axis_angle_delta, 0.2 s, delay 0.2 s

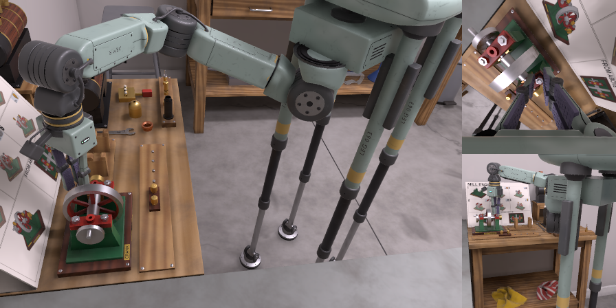R 775 -130 115, 0 0 -100, 30 -95 0, 16. Base. Camera 955 425 666, -56 -51 -65, -73 68 9

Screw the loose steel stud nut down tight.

position: 0.0 -0.4 0.0; rotation: 0.00 0.00 -1.00 41.9; gripper: 1.0
base: 0.0 0.0 0.0
